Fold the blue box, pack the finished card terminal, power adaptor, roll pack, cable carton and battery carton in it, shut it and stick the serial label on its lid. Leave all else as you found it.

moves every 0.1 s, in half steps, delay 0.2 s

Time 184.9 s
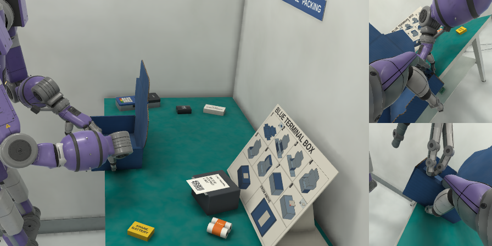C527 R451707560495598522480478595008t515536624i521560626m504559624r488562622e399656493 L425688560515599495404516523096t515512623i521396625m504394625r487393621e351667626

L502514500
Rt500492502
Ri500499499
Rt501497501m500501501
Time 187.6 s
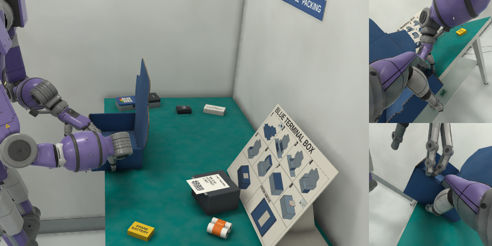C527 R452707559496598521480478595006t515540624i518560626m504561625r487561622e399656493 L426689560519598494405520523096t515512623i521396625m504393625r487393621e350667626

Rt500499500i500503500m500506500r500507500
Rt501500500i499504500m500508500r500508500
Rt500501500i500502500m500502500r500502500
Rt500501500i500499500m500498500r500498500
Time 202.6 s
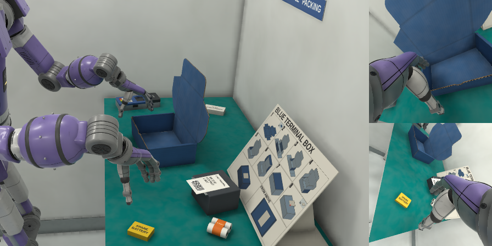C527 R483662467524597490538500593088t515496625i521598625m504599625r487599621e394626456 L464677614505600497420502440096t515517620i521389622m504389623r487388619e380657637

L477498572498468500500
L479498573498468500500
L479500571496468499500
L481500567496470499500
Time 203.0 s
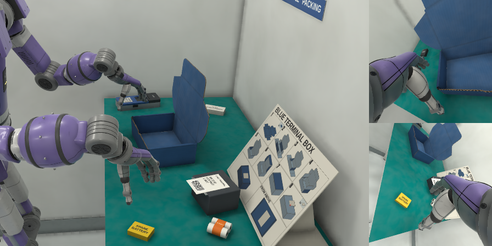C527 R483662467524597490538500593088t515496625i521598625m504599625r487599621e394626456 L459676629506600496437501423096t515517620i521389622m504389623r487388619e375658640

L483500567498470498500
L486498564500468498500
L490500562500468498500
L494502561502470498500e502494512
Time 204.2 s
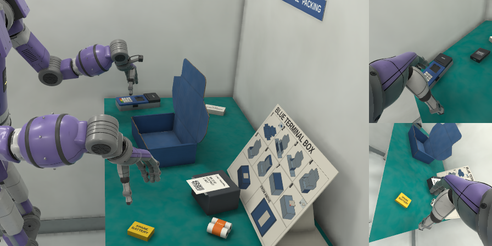C527 R483662467524597490538500593088t515496625i521598625m504599625r487599621e394626456 L456677673514599500503500400096t515517620i521389622m504389623r487388619e379654646

L504504562499470496500
L506506564500468498500
L506516560502468498500
L503528552502470498500
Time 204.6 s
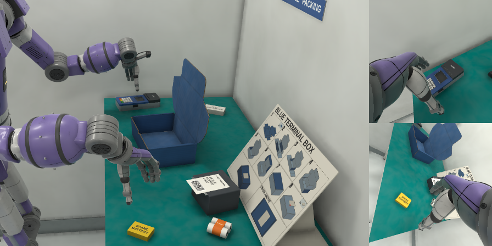C527 R483662468524597490538500593088t515496625i521598625m504599625r487599621e394626456 L457678688516599503527499404096t515517620i521389622m504389623r487388619e385649648

L500524534502482500500
hold
L500500500500498500500
hold
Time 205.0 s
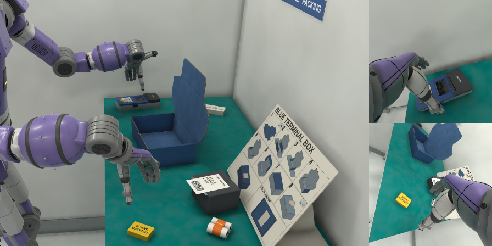C527 R483662468524597490538500593088t515496625i521598625m504599625r487599621e394626456 L457683697516599507543499410096t515517620i521389622m504389623r487388619e389645649

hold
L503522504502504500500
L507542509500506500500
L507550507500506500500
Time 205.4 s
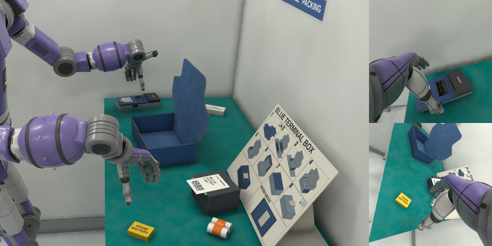C527 R483662467524597490538500593088t515496625i521598625m504599625r487599621e394626456 L458683697516598507544499410096t515517620i521389622m504389623r487388619e389645648

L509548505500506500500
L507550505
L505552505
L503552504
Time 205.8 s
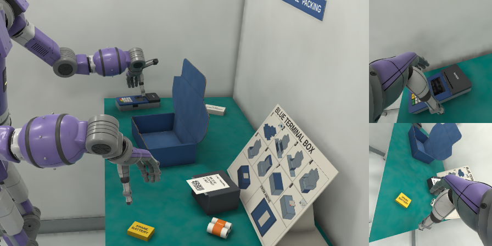C527 R483662467524597490538500593088t515496625i521598625m504599625r487599621e394626456 L459694699516599506539499408096t515517620i521389622m504389623r487388619e390645647

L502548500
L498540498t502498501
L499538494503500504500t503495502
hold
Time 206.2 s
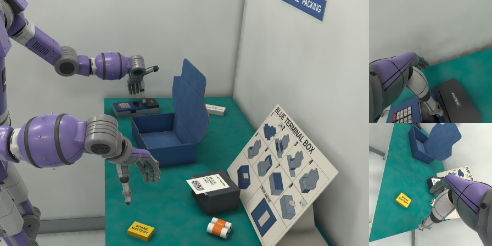C527 R482662467524597490538500593088t515496625i521598625m504599625r487599621e394626456 L460701700519598504539496408096t514522618i521389622m504389623r487388619e392644647

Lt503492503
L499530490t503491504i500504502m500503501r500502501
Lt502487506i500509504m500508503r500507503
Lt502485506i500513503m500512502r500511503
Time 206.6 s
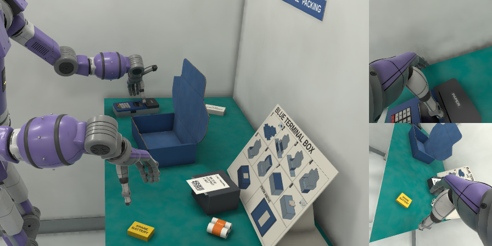C527 R482663467524597490538500593088t515496625i521598625m504599625r487599621e394626456 L460701700520598501538494408096t513522618i521389622m504389623r487388619e391645648

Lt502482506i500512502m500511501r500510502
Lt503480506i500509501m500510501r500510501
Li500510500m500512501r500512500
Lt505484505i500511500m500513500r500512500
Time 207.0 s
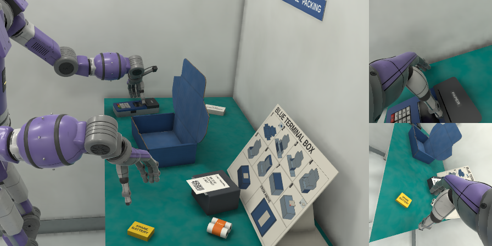C527 R483662467524597490538500593088t515496625i521598625m504599625r487599622e394626456 L460702700520598502538494408096t510521619i521404625m504401625r487400622e391645647

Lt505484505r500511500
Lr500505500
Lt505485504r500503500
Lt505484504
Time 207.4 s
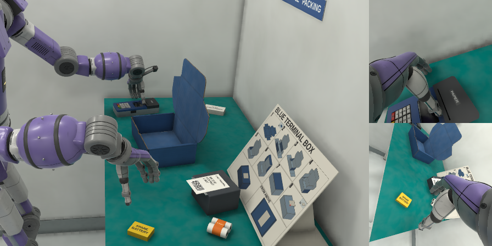C527 R483662467524597490538500593088t515496625i521598625m504599625r487599621e394626456 L461702699519598501538494408088t510518620i521415625m504415625r487413622e391644647

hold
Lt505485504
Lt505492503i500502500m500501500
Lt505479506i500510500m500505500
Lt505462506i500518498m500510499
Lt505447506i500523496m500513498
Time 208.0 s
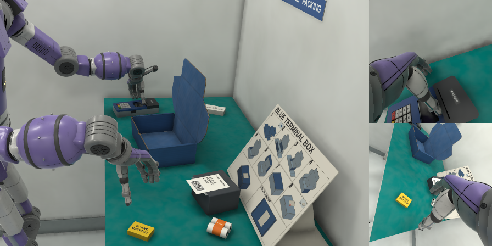C527 R483662467524597490538500593088t515496625i521598625m504599625r487599621e394626456 L460702699519598501538494408087t510518620i521416625m504416625r487415622e391644647

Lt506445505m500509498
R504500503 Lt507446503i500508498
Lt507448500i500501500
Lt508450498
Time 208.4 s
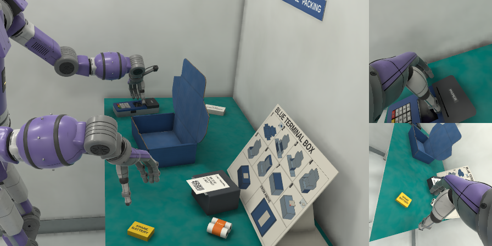C527 R483662466524597491538500593088t515496625i521598625m504599625r487599622e394626456 L462701698520598501538493408061t508510623i521440622m505428623r487415622e392644647

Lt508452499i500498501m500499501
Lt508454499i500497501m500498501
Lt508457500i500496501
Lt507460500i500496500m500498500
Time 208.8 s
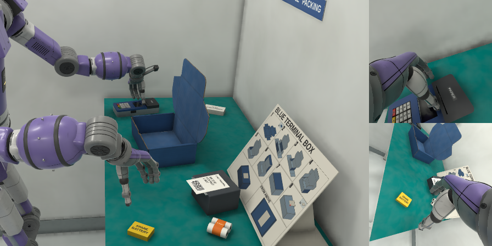C527 R483663467524597491538500593088t515496625i521598625m504599625r487599622e394626456 L462701697520598500538492408059t508508623i521439623m505428623r487415622e392644647

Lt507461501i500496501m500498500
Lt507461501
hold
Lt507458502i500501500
